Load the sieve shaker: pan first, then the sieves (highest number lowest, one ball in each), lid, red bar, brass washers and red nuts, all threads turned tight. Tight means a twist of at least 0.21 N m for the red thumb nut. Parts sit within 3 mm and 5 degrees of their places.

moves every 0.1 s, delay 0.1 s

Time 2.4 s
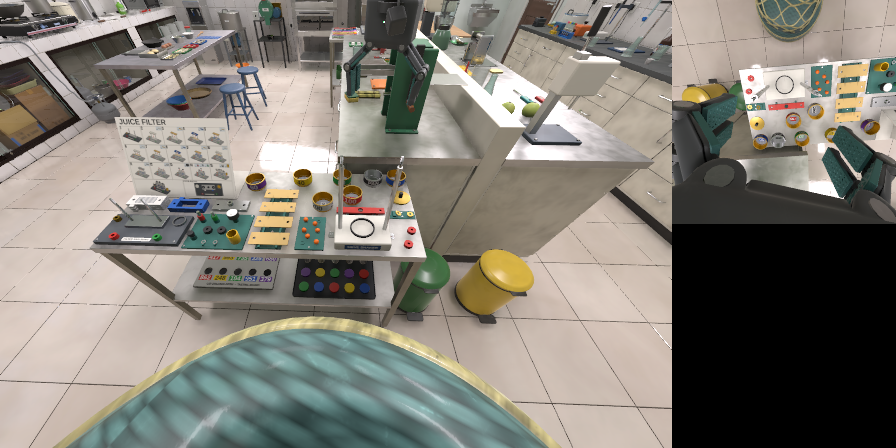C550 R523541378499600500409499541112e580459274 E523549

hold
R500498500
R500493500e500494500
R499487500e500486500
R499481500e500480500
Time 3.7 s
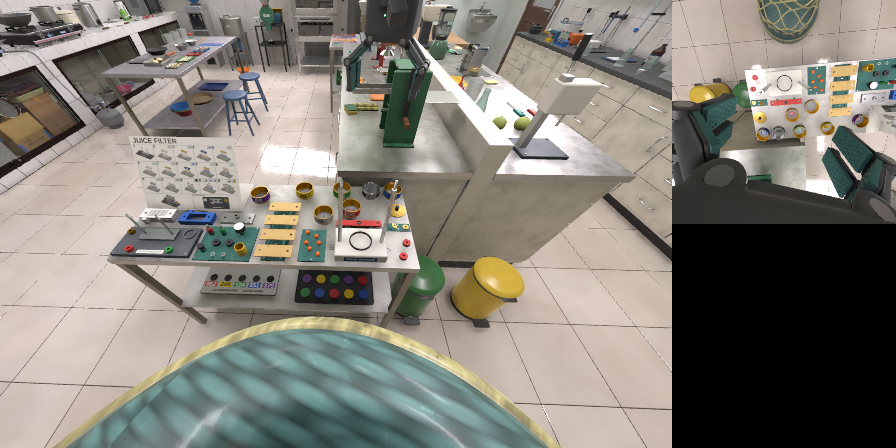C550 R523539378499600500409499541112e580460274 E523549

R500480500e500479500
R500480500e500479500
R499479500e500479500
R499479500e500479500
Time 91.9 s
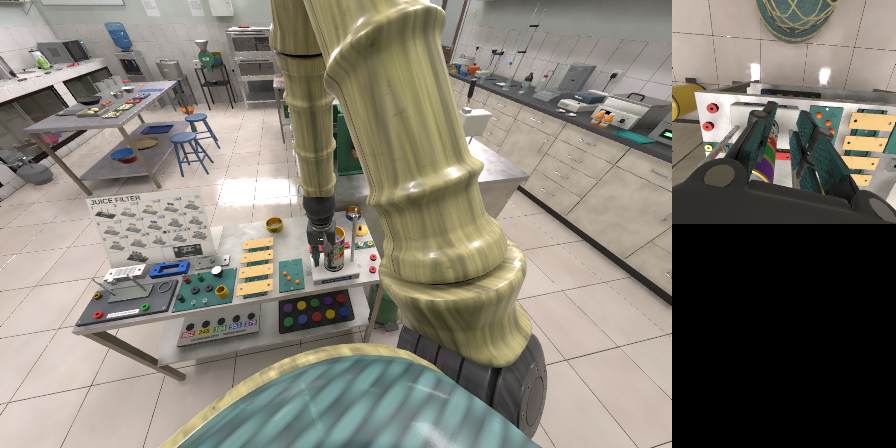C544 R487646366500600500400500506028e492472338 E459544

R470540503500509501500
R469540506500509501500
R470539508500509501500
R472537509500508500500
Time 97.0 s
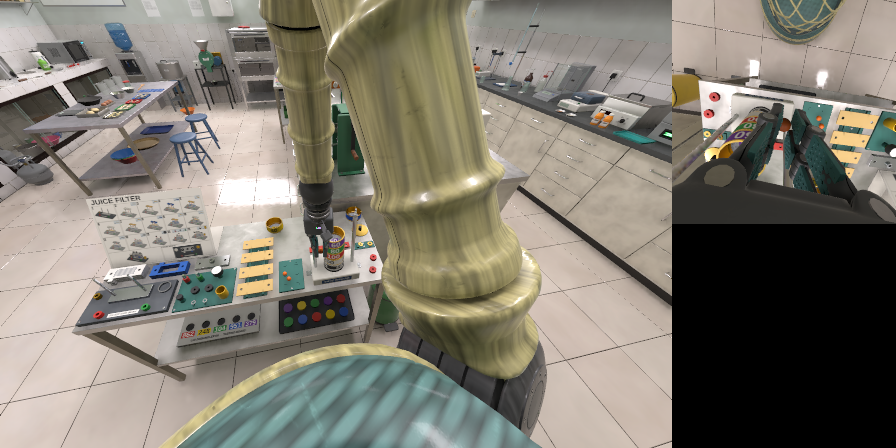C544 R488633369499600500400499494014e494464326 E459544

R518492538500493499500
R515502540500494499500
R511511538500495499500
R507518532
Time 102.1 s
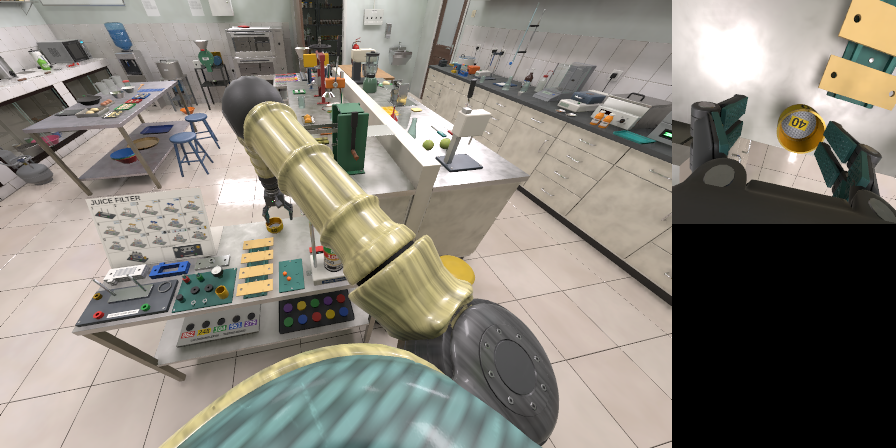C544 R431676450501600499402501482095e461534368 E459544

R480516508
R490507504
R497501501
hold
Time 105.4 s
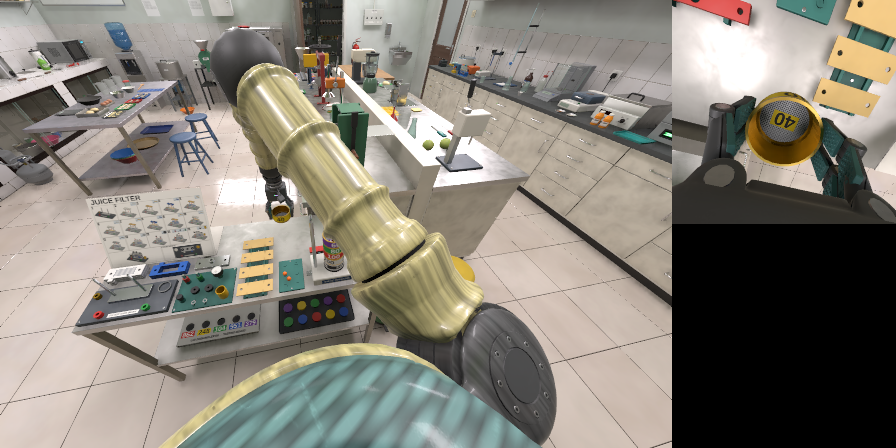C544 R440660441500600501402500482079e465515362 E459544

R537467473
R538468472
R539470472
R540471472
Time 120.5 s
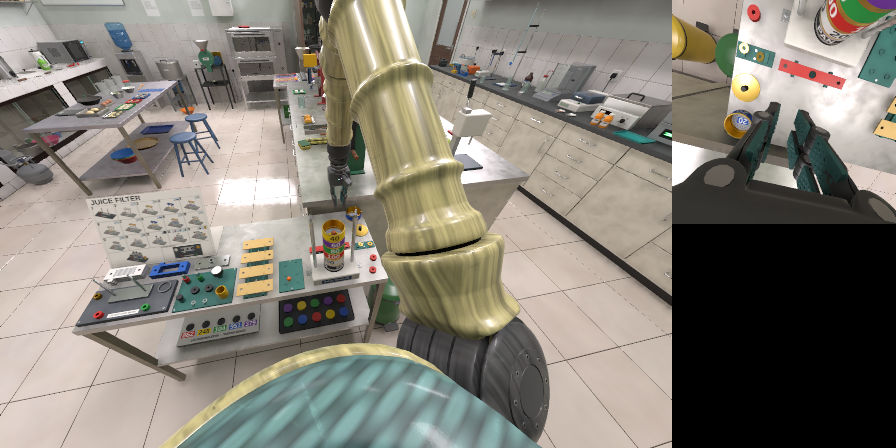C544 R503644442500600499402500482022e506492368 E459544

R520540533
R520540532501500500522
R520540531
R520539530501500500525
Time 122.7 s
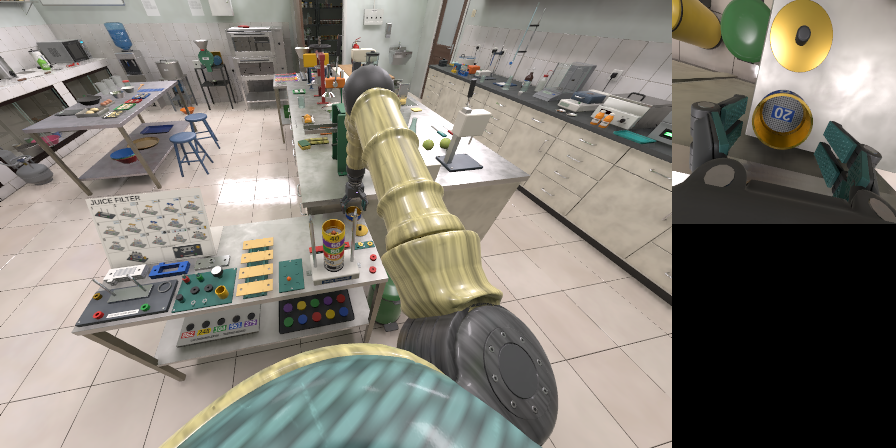C544 R522681473500600500402500482095e518533393 E459544

R500507500
R500514501
R501517500
R500515500
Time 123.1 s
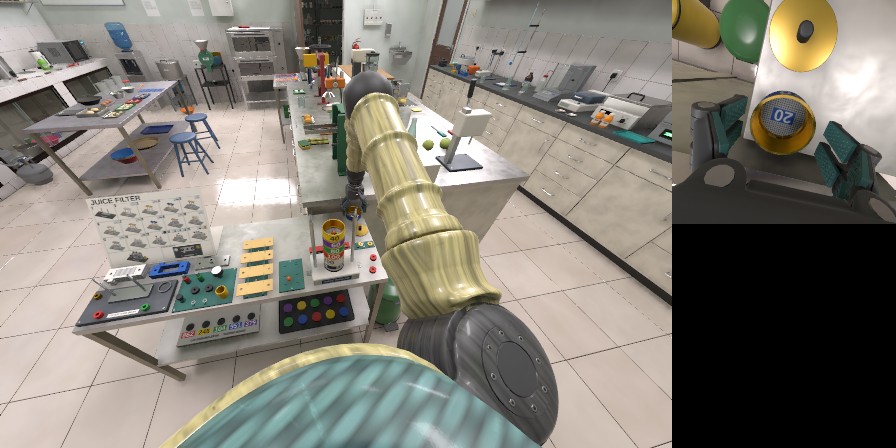C544 R522685473500600500402500482095e518536394 E459544

R500510499
R499505500
hold
hold
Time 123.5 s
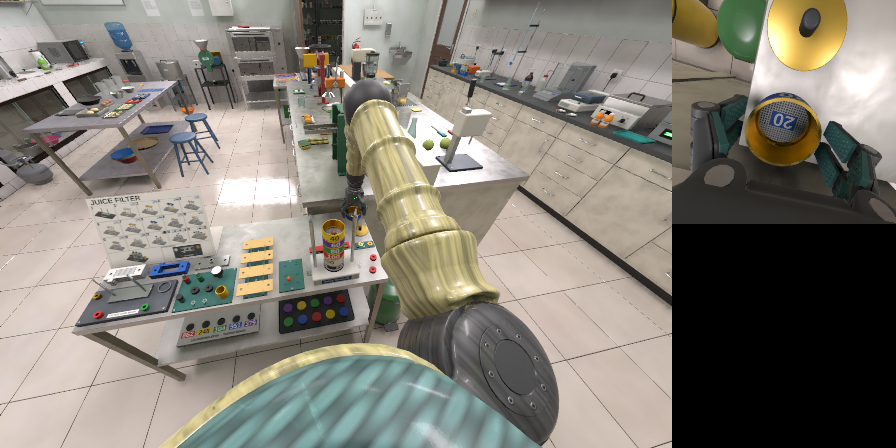C544 R522690473500600500402500482095e518540395 E459544

R500499499500500500460
R500499499500500500460
R500499499500500500460
R500499499500500500460
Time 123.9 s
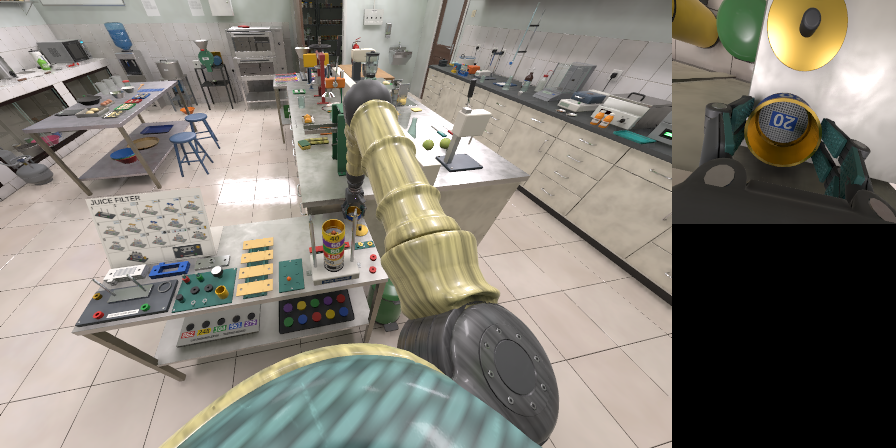C544 R523690473500600500402500482079e518540395 E459544

R500499499500500500490
R500495500500500500490
R500489500500500500490
R499481499
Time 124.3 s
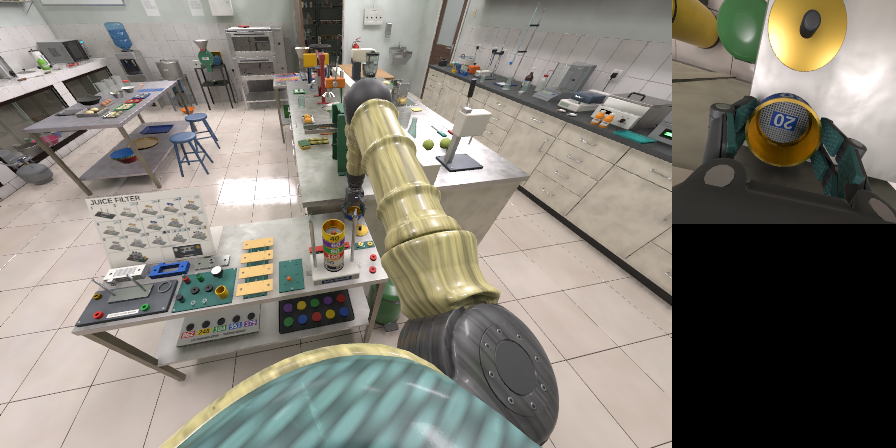C545 R523689473500600500402500482078e519540395 E459544

R498474498
R495467492
R491463485
R487460478500500500500
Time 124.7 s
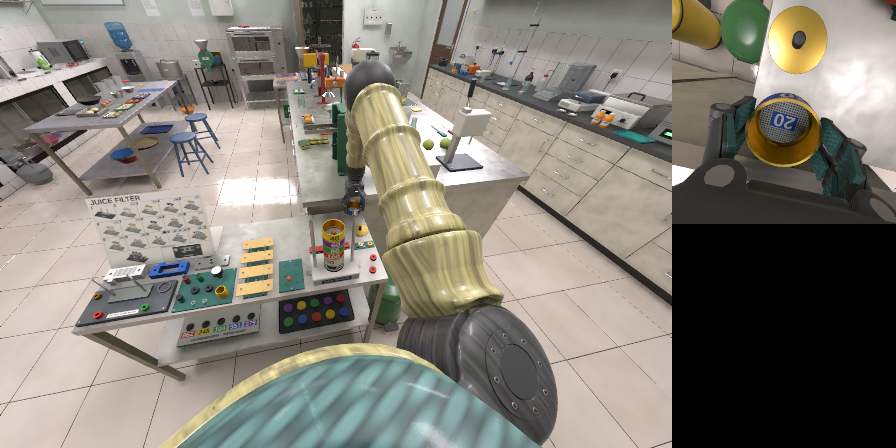C545 R521677471500600500402500482078e518531392 E459544

R484458472
R483456469
R483457467
R483458465
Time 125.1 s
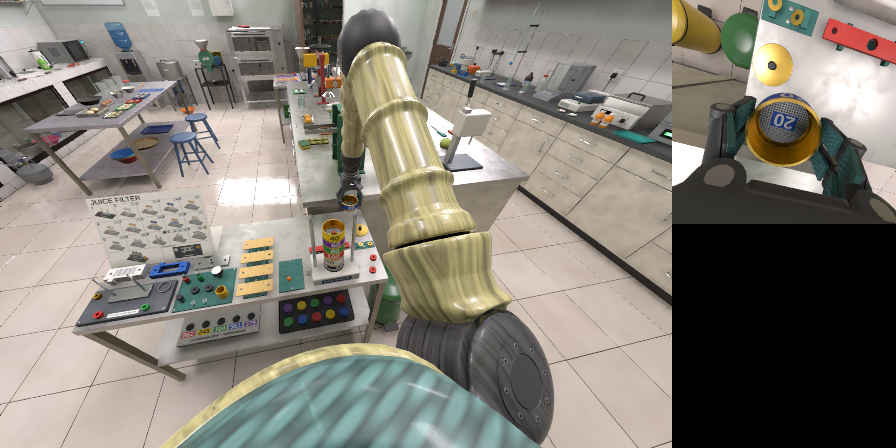C545 R515660460500600501402500483078e515512383 E459544

R483459464e485459468
R483460462
R483461461
R484463460
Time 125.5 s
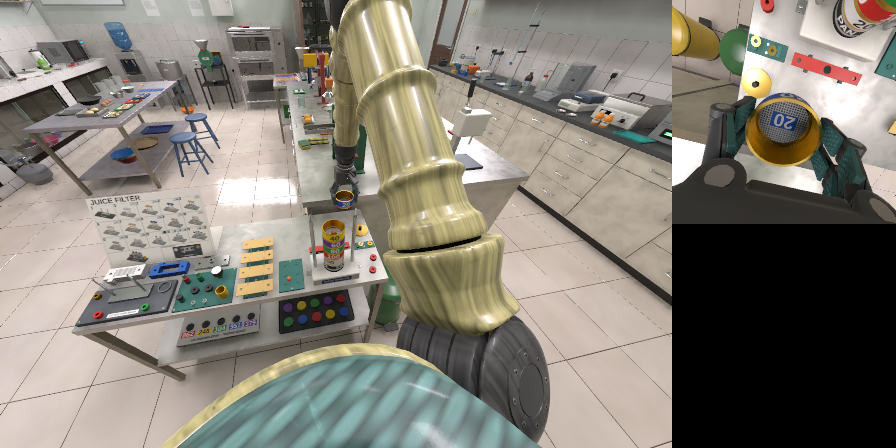C544 R508643444500600501402500482078e510494370 E459544

R486465458
R487467455
R487470454
R488474452
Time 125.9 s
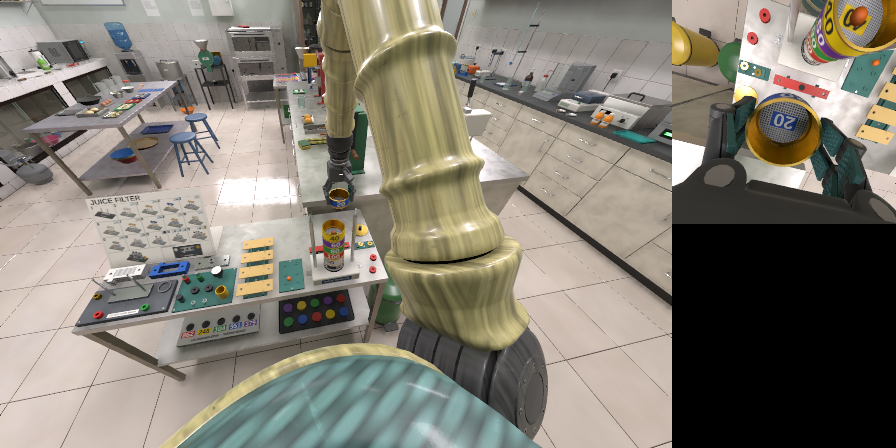C544 R502628426500600501402500483078e506478353 E459544

R490479451
R491487453
R493493456
R495499462
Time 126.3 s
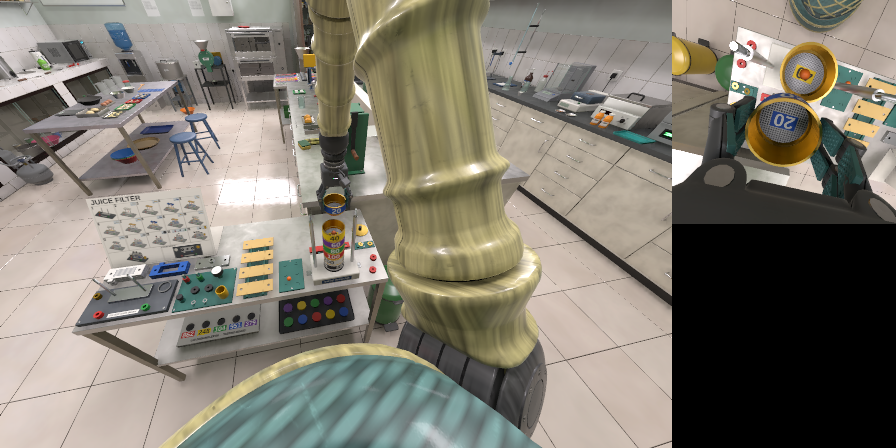C544 R498621406500600501402500482078e504466337 E459544

R496502471
R498503483
hold
hold
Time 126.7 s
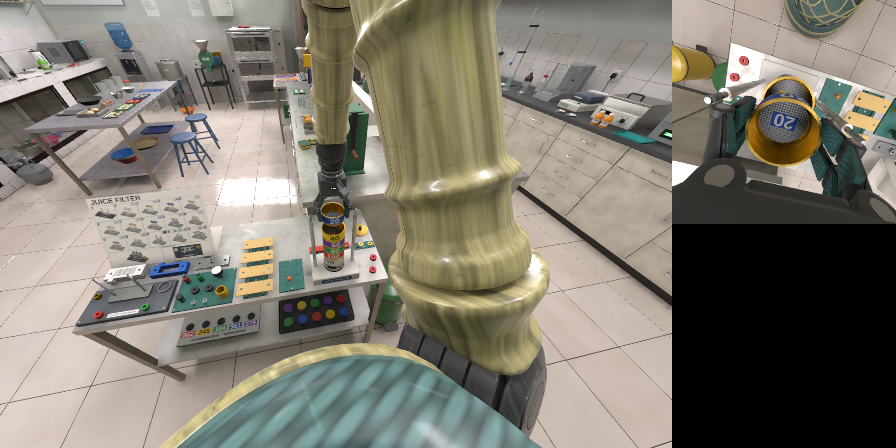C544 R497621396500600500402500482078e503463330 E459544

hold
R499499500
hold
hold
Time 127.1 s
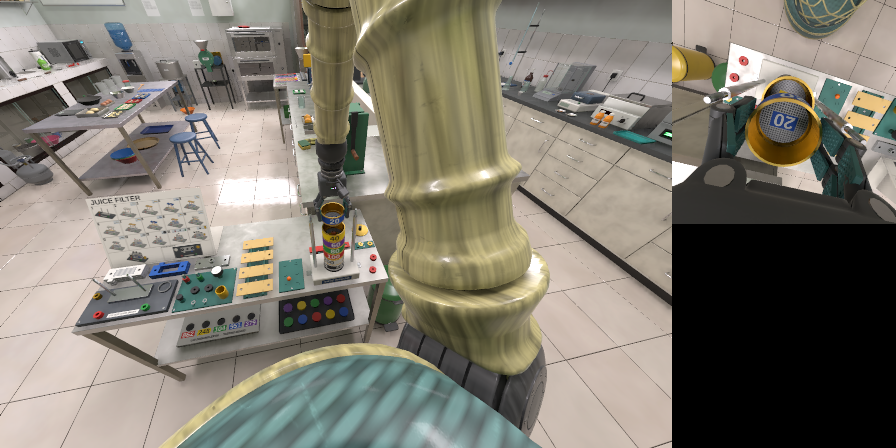C544 R496621396500600500402500482078e503463330 E459544

hold
hold
R501501495
R501504491
R501506489
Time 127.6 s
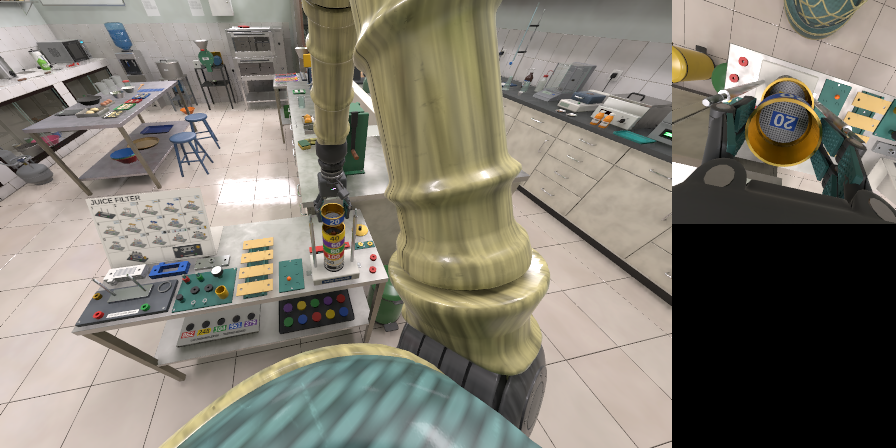C544 R497622395500600500402500482078e503463330 E459544

R501506489
R501506493
R501506496
R500505497
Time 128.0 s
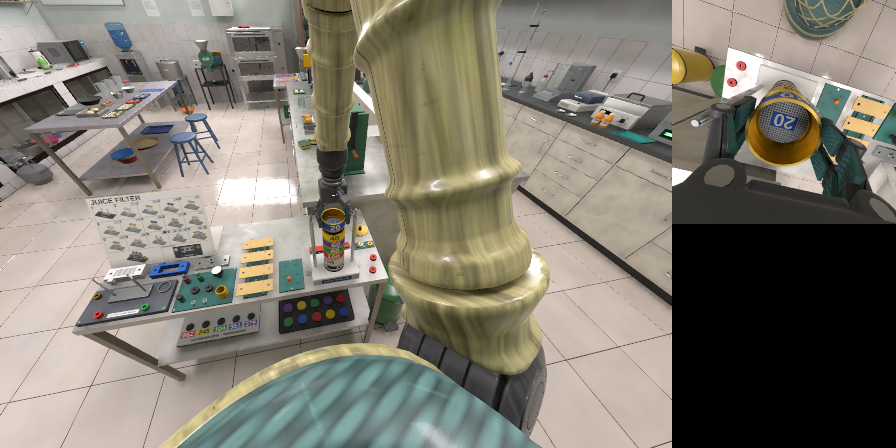C544 R497625391500600500402500482078e504463331 E459544

R500504499
hold
R500502500
R500502499
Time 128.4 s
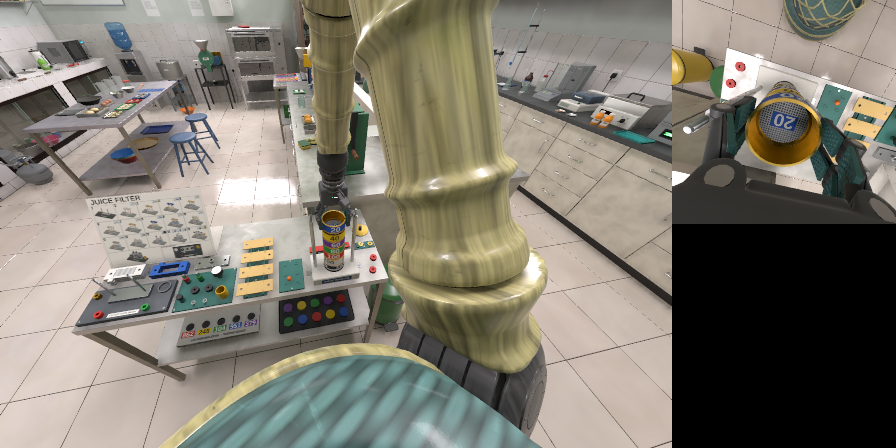C544 R497626391500600500402500482078e504464332 E459544

R499503499
R499503499
R500503500
R500502500
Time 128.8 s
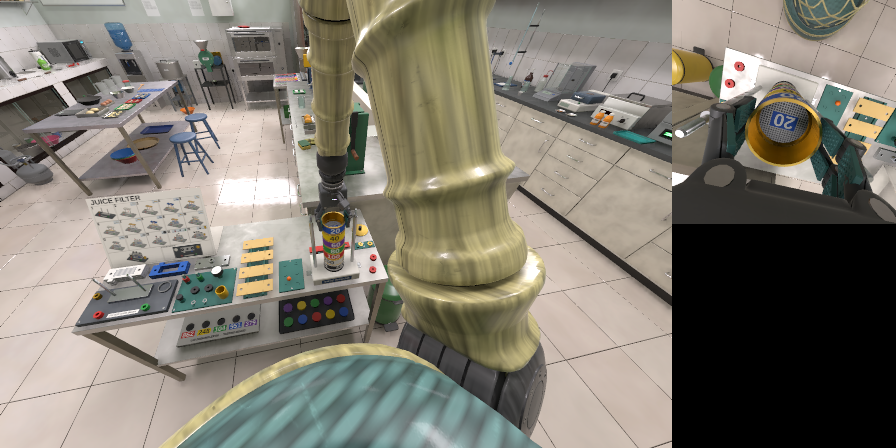C544 R497628391500600500402500482078e503465333 E459544

hold
R500500499
hold
hold
hold
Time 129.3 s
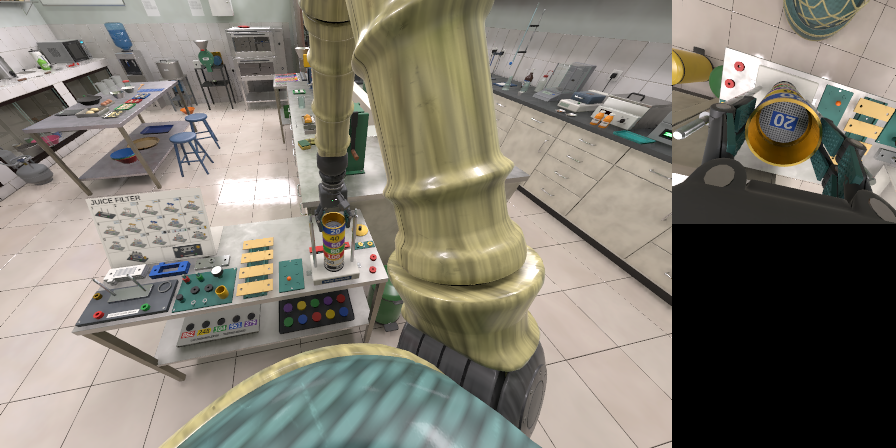C544 R497628391500600500402500482078e503465334 E459544

R500500500500500500510
R500500500500500500508
hold
hold
R500497499
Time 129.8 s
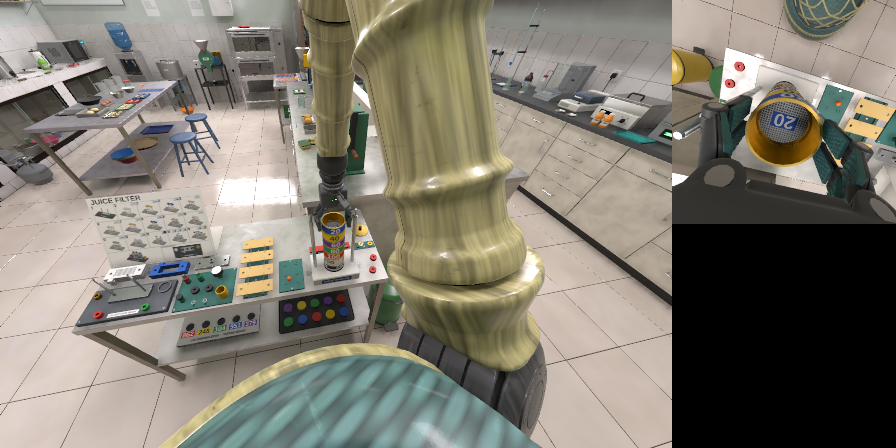C544 R497628391500600500402500482086e503465334 E459544

R500491499
R500484499
R499478500
R499477493500500500481
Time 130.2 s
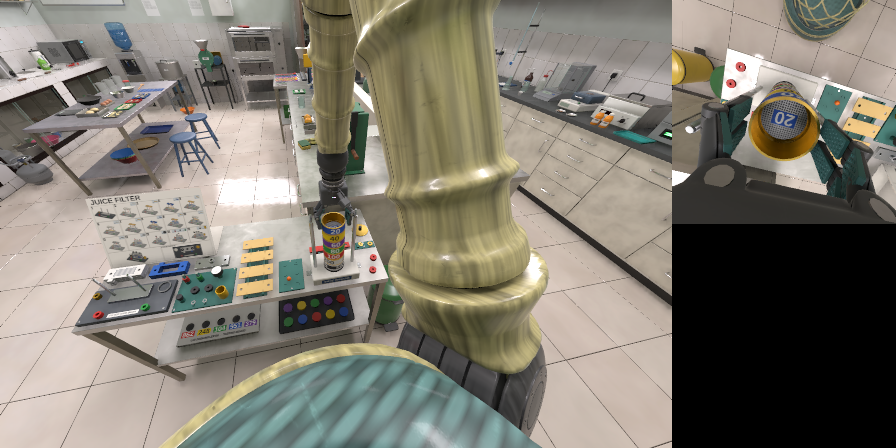C544 R497625391500600500402500482086e504463331 E459544

R499480481
R496486469500500500465e497487470
R492492462e494489470
R487501461500500500473e492493476
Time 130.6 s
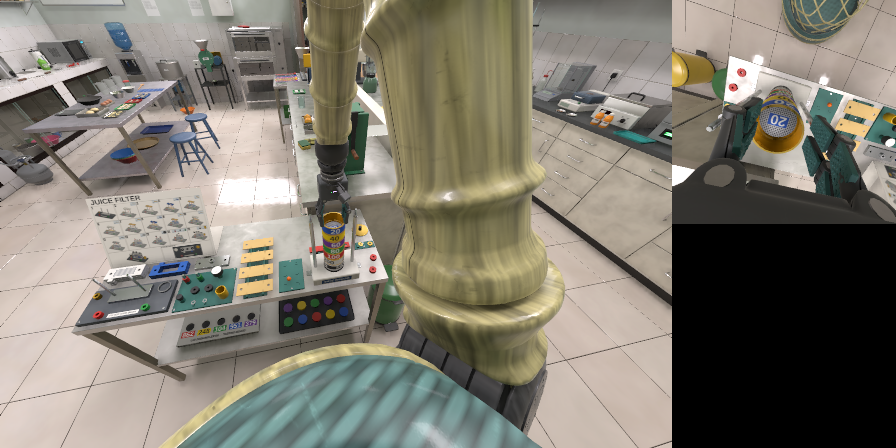C544 R496617384500600500402500482055e504458319 E459544

R482510463
R478520468
R474529475
R471537483
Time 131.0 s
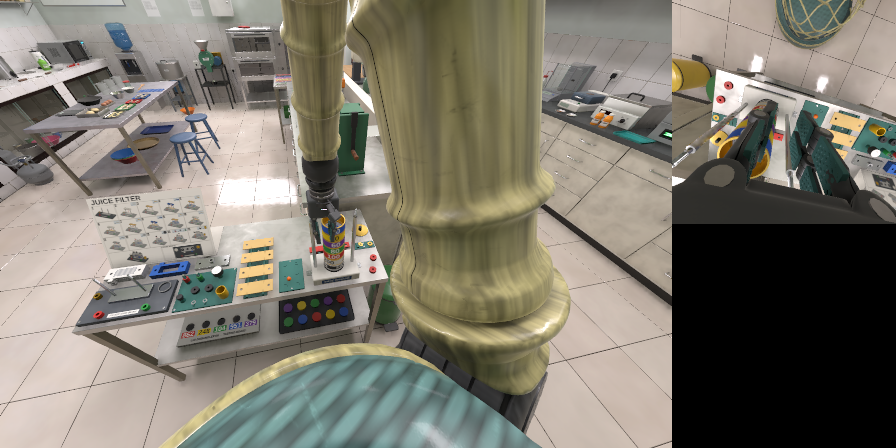C544 R489621368500600501402500482028e498457313 E459544

R470542491
R470545498
R470547503
R471547507
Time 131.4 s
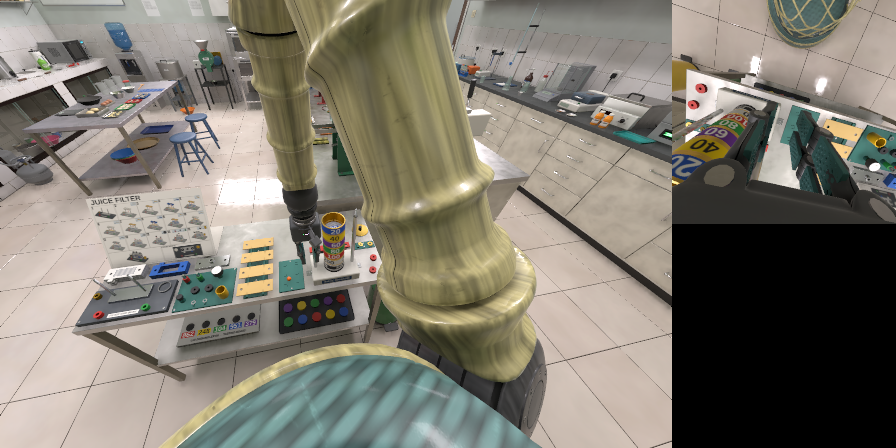C544 R477638363501600500402501482028e486467325 E459544

R472547510
R473546513
R474547516
R475546517
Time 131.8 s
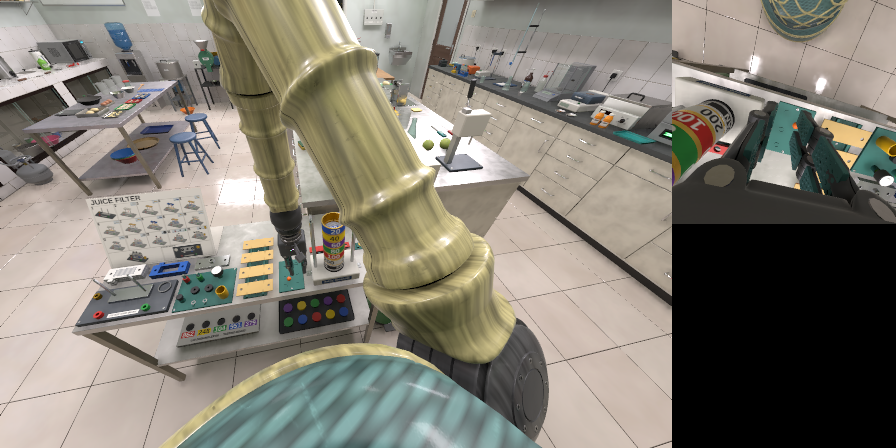C544 R465658367501600500402501482028e474484340 E459544

R477544518
R480538517
R483532515
R489521510
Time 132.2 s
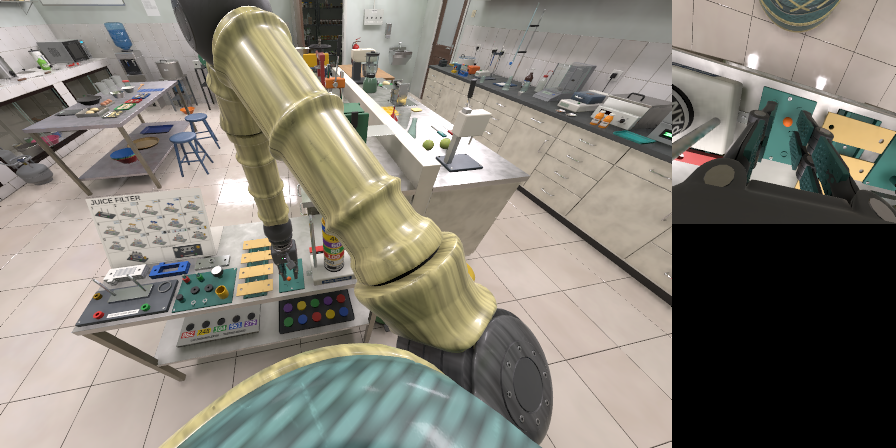C544 R455677374500600500402500482028e464502351 E459544

R495509505
hold
hold
hold
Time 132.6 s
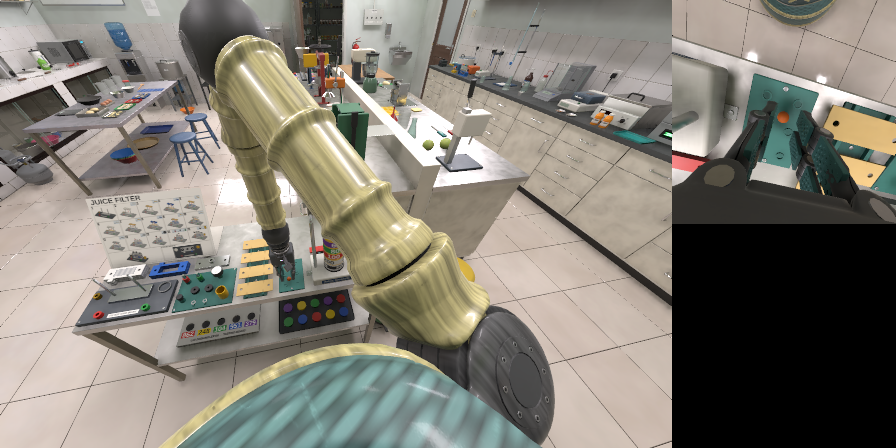C544 R452683377500600500402500482028e462508353 E459544

hold
hold
hold
R500506500
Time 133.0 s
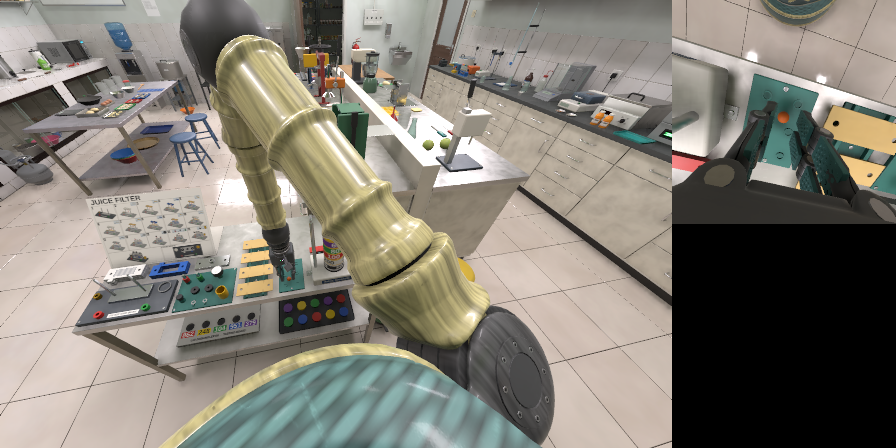C544 R452683377500600500402500482028e462507354 E459544

R500513500
R500516500
R500513501
R500509500
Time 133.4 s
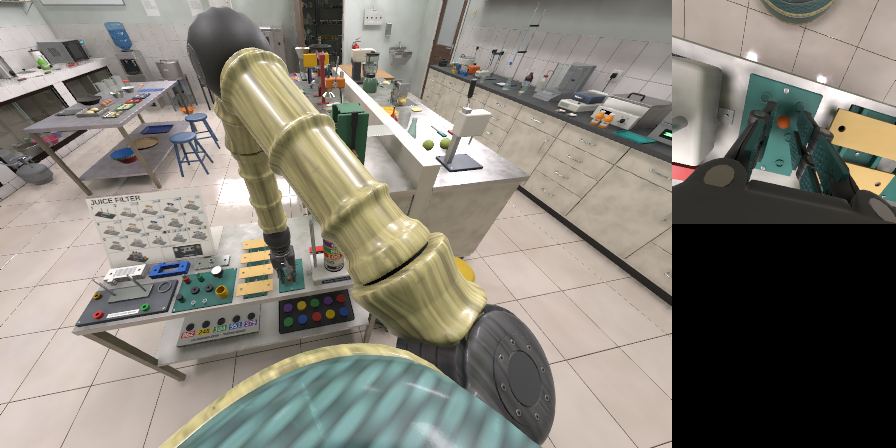C545 R452688377500600500402500483028e461511356 E459544

R500505500
R500502500
hold
R500500499500500500472
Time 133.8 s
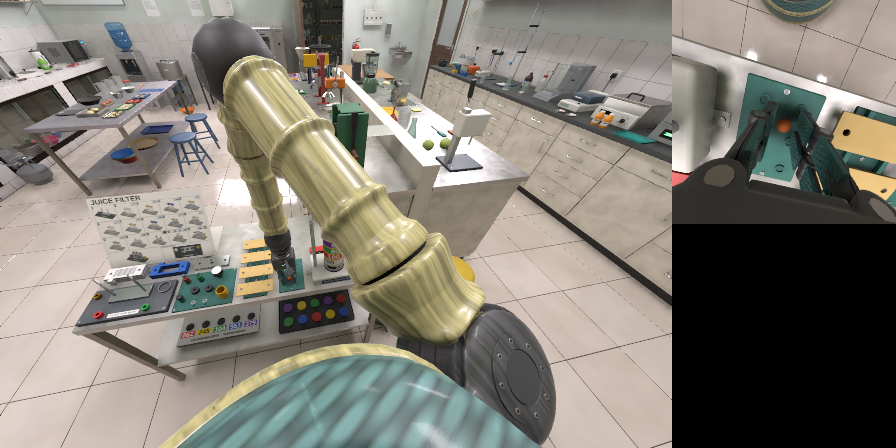C544 R452690377500600500402500482028e461514358 E459544

hold
hold
hold
R500499500
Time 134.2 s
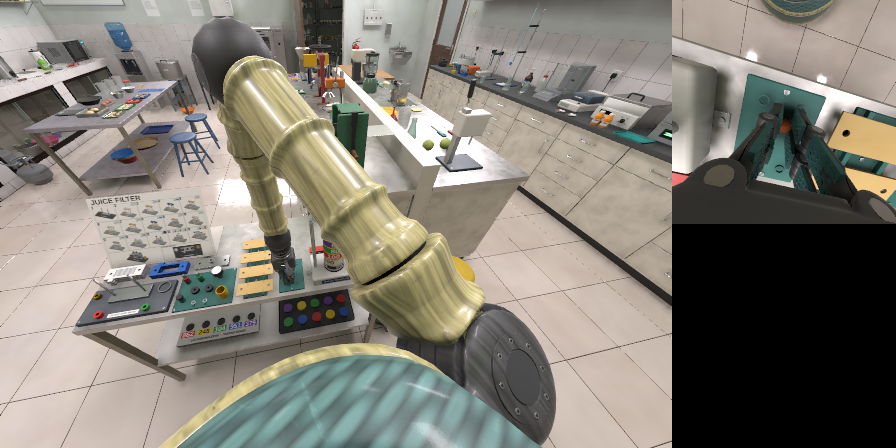C544 R452690377500600500402500482014e461514358 E459544

R500495500
R500489500
R500482500
R501476499
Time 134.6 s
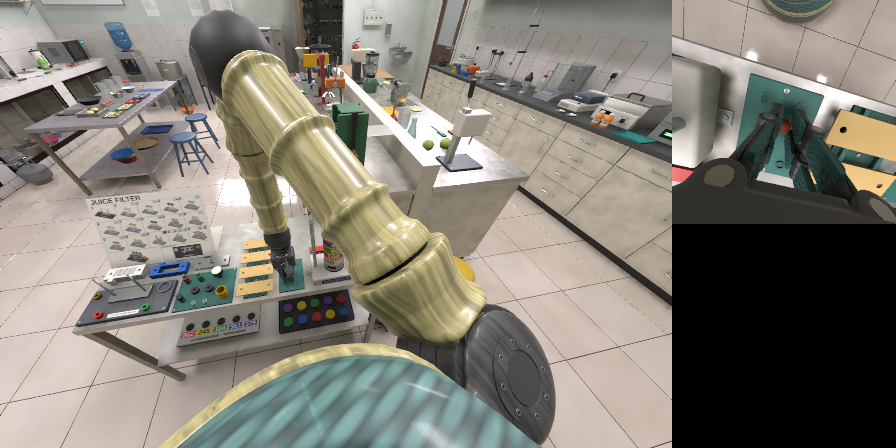C544 R452687377500600500402500482014e461512357 E459544

R505469494
R511464488
R516459484
R520457482
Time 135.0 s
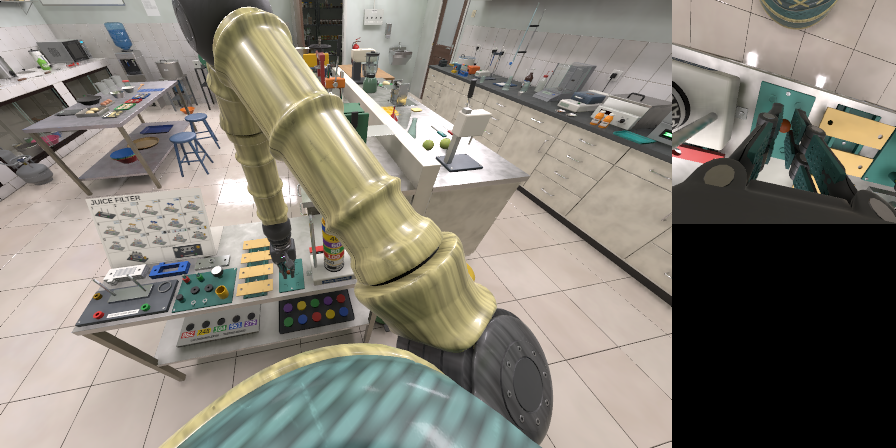C544 R455673374500600500402500482014e465500350 E459544

R523456482
R526455483
R529455486
R531456489e526462467
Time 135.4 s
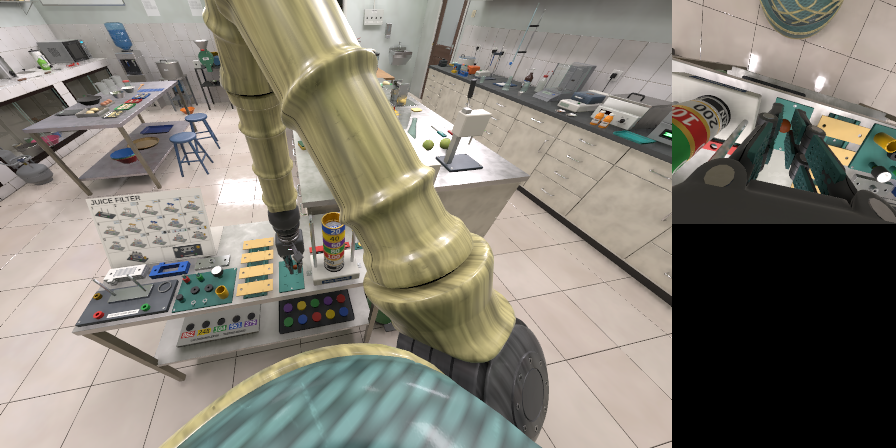C544 R465654367499600501402499482014e475482339 E459544

R533457492
R534457496
R534458501
R533460506
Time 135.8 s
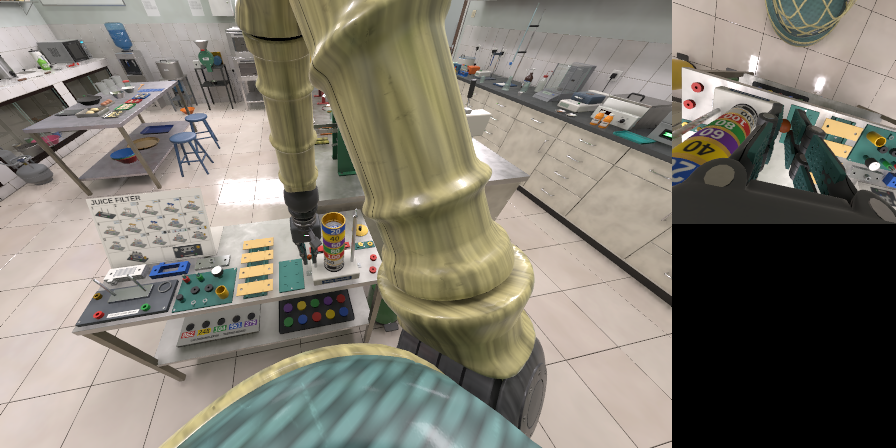C544 R480635364499600500402499482014e489466326 E459544

R531462512
R528465517
R523471525
R518478532
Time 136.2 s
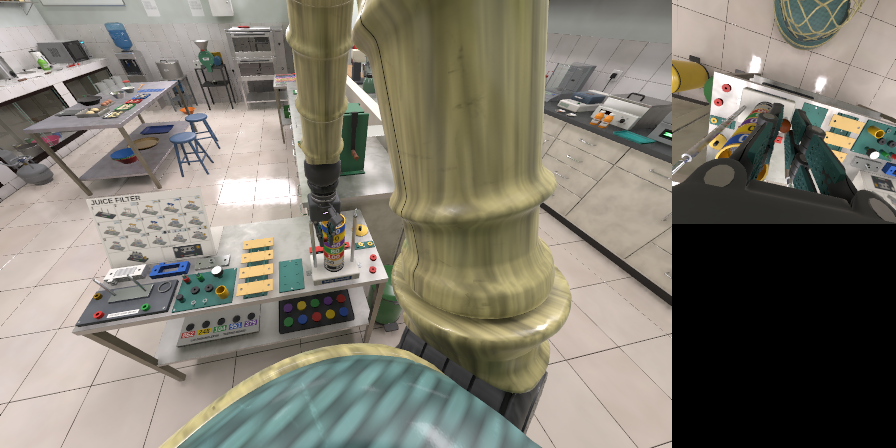C544 R493619369499600500402499482014e501456314 E459544

R513487537
R507496539
R503504537
R500511531
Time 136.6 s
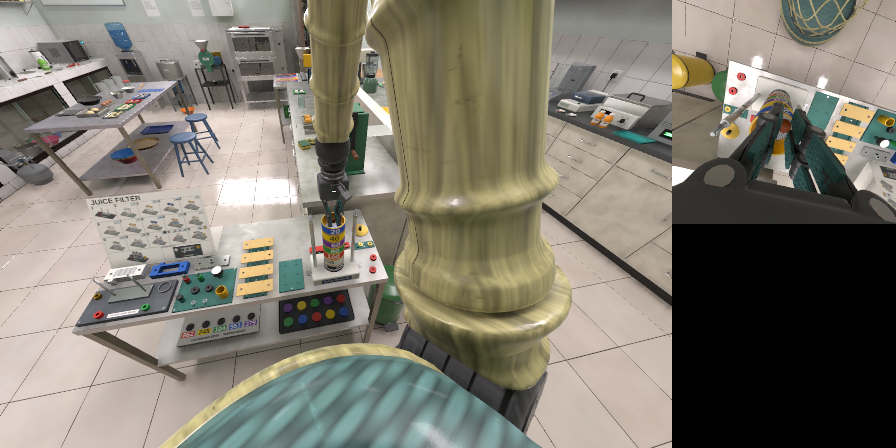C544 R497615384500600500402500482014e505456317 E459544

R499518518
R499523506
R500524499
R500520498
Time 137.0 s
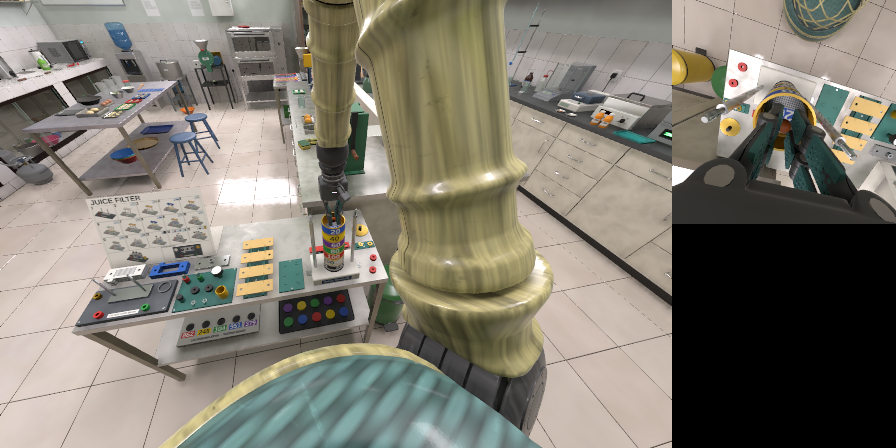C544 R497623391500600500402500482014e504462328 E459544

R500515499
R499510500
R499506499
R500503499
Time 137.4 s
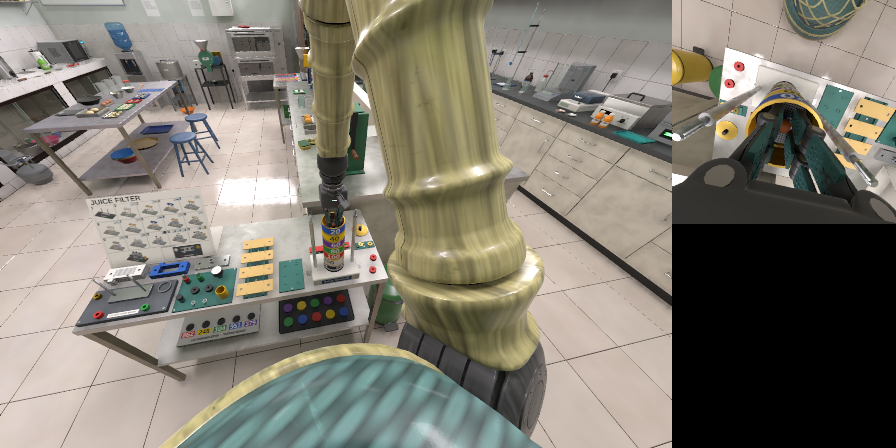C544 R497629391500600500402500482014e503465334 E459544

hold
R500500500
hold
hold
R500500500500500500510
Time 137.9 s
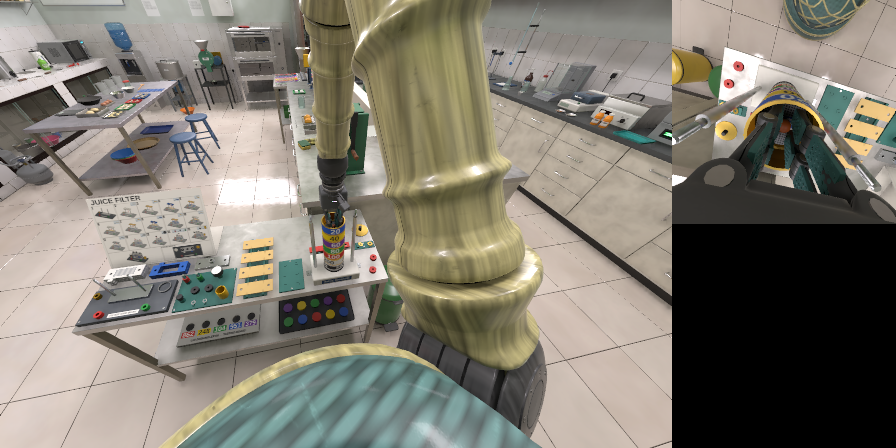C544 R497630391500600500402500482014e503466335 E459544

R500500500500500500508
hold
hold
R500499499
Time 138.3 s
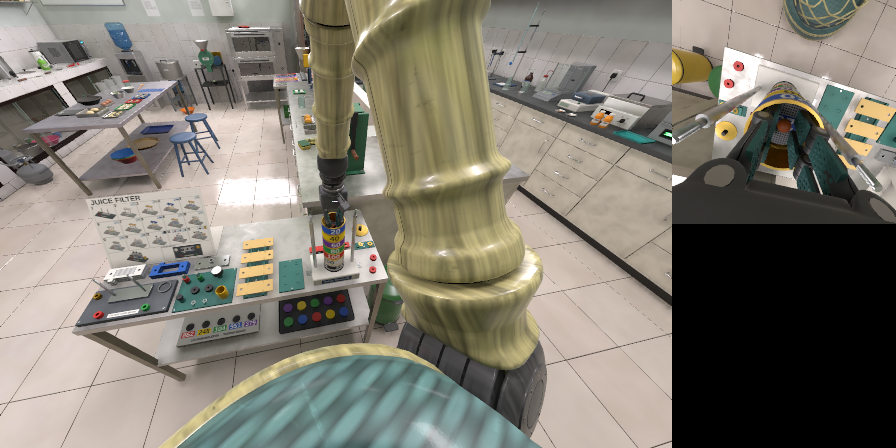C544 R497630391500600500402500482022e503466335 E459544

R500494499
R500488500
R500481500
R500476499
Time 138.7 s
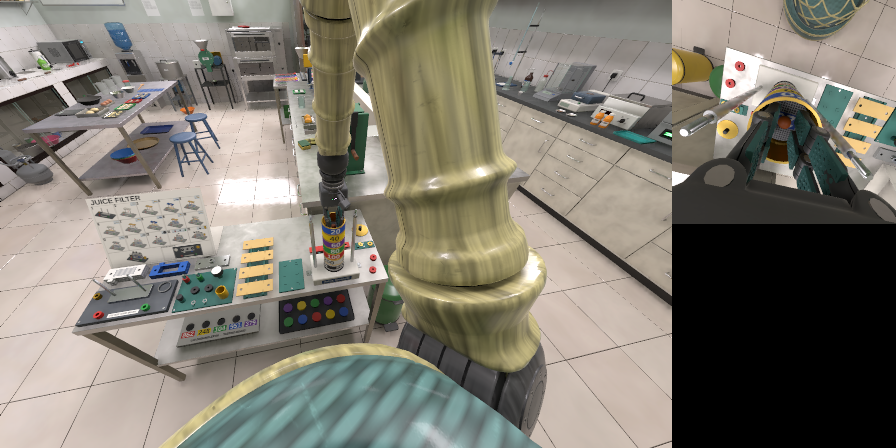C544 R497626391500600500402500482022e504464333 E459544

R499474499
R499475501
R501481511e499496490
R503489522
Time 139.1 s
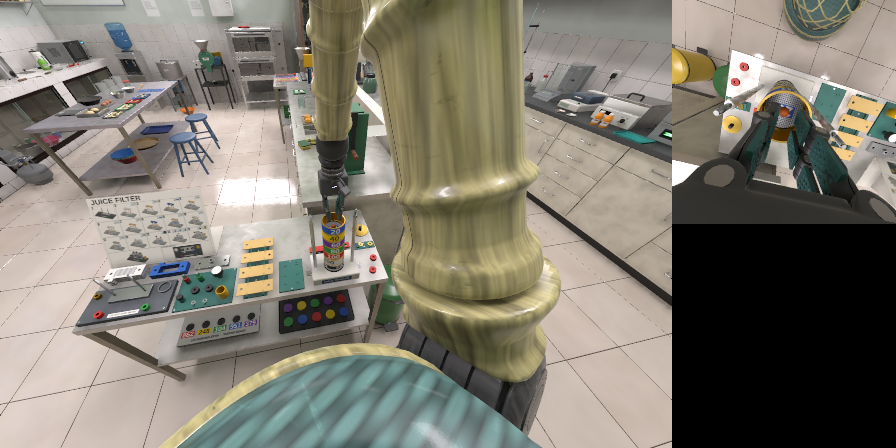C544 R497616392500600500402500482022e505459324 E459544

R505498532
R506505538
R509512541
R510520540
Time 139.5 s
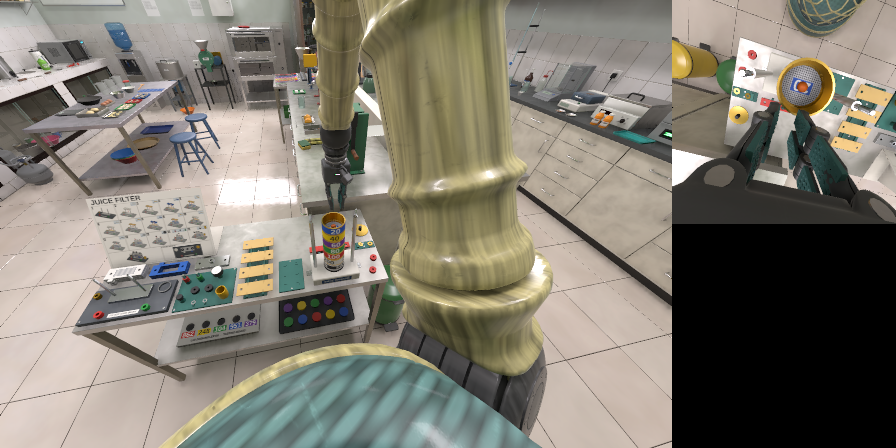C544 R500615406500600500402500482022e505462330 E459544

R512528539
R515535538
R517540534
R517542530
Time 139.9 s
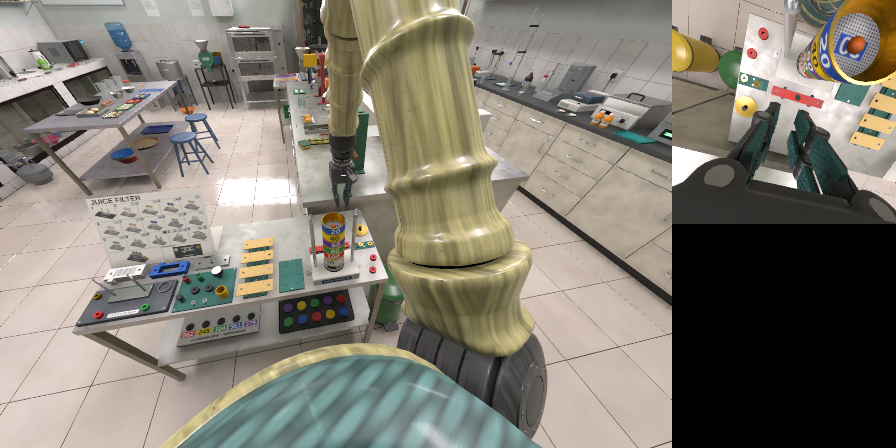C544 R506628422500600499402500482022e508473348 E459544

R518544527
R519545525
R520547522
R520547520
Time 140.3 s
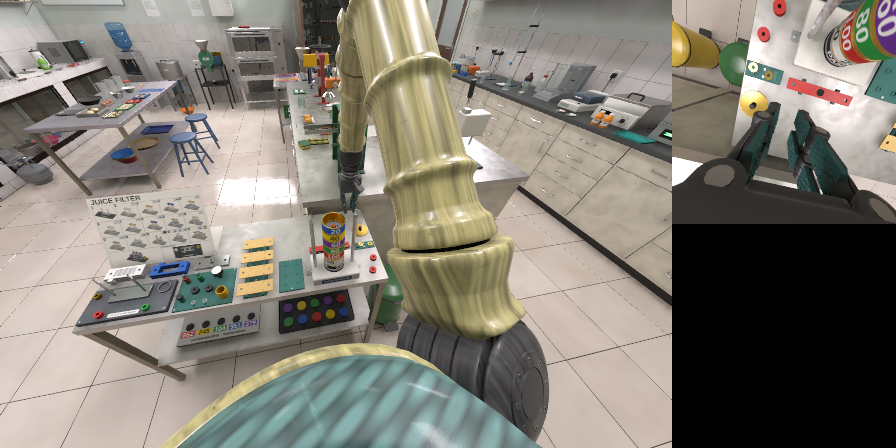C544 R514647434500600499402500482022e513488366 E459544

R520548519
R520547518501500500512
R520544516
R519540514
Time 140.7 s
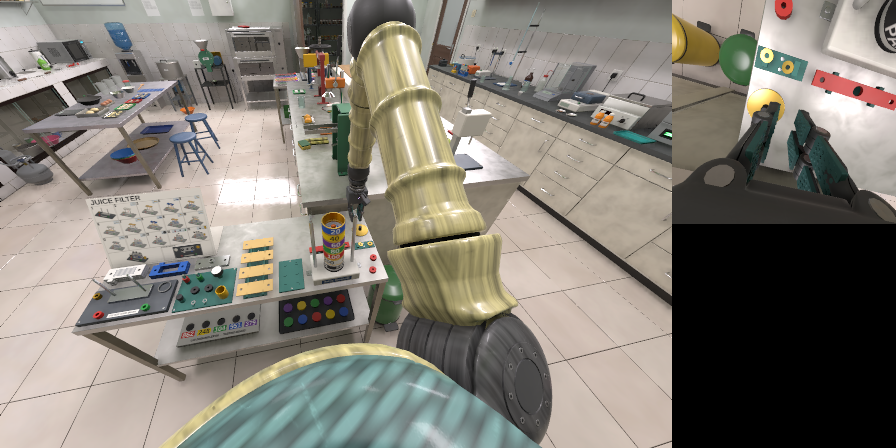C545 R523668442500600499402500483028e519505380 E459544

R516533510
R513526507
R507514504
hold
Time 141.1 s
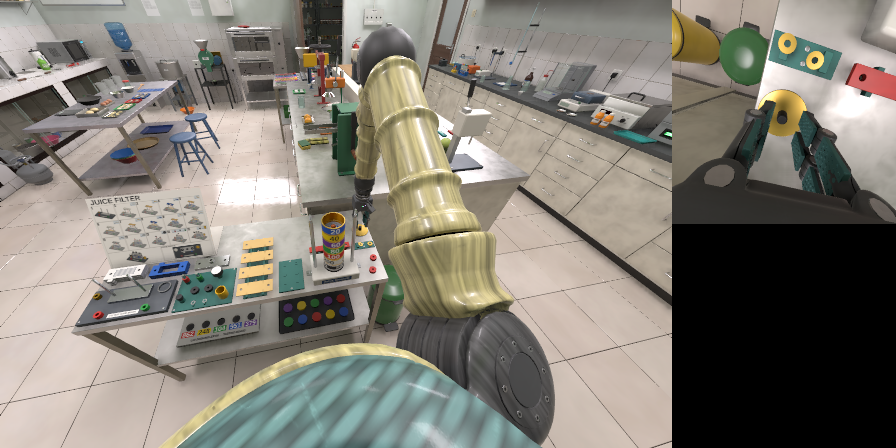C545 R530682447500600500402500483034e525518388 E459544

hold
hold
hold
hold
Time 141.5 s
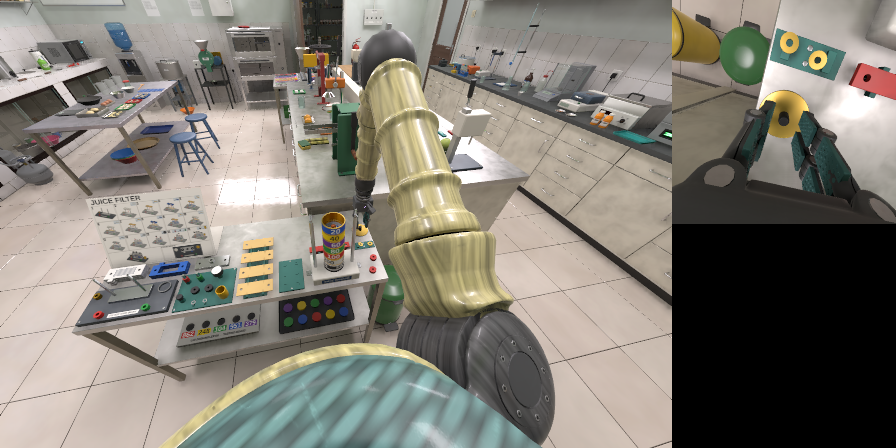C544 R530682447500600500402500482034e525519389 E459544

hold
hold
R499505501
R500512502
R500516501
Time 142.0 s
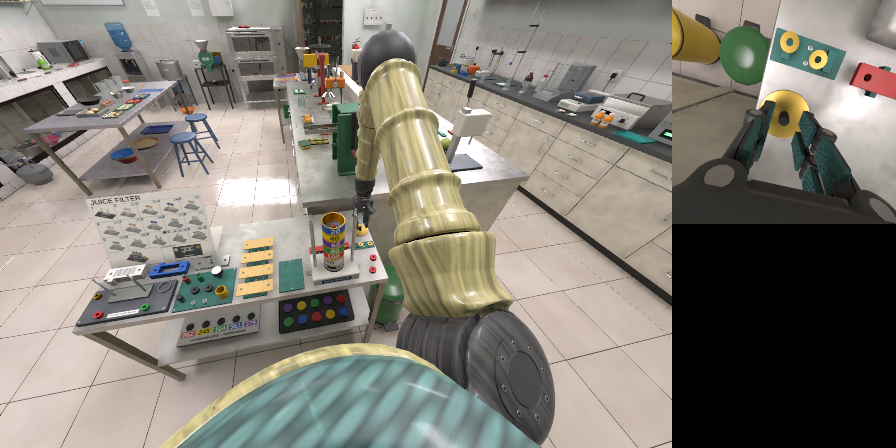C544 R529682447500600500402500482034e525520389 E459544

R500515500
R500509499
R500504499
R500502499
